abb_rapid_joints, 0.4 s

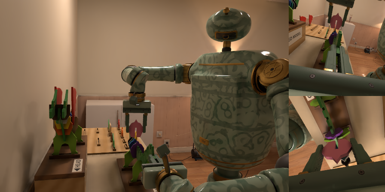R joints 95 29 -92 109 -127 107 -26, 429 -91 185, 0 0 -100, 95 -30 0, 57. L joints 37 36 -35 73 -75 101 -126, 462 144 161, -17 -98 1, -98 17 0, 6. Torso joints 330. Base. Camera 745 693 428, -40 -91 -12, -92 40 4
T_ROB_R: MoveAbsJ [94.8,29.3,-91.8,109.5,-126.9,106.9,-26.3], vmax, fine, tool0;
T_ROB_R: g_MoveTo 56.9;
T_ROB_L: MoveAbsJ [37.4,35.5,-35.0,73.4,-75.3,100.8,-126.2], vmax, fine, tool0;
T_ROB_L: g_MoveTo 5.6;
Set_torso [329.6];
Set_base [0.0,0.0,0.0];

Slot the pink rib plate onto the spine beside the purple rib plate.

T_ROB_R: MoveAbsJ [92.2,24.7,-93.9,107.0,-128.5,103.1,-29.6], vmax, fine, tool0;
T_ROB_R: g_MoveTo 46.9;
T_ROB_L: MoveAbsJ [37.4,35.6,-35.0,73.4,-75.3,100.8,-126.2], vmax, fine, tool0;
T_ROB_L: g_MoveTo 0.0;
Set_base [0.0,-0.1,0.0];
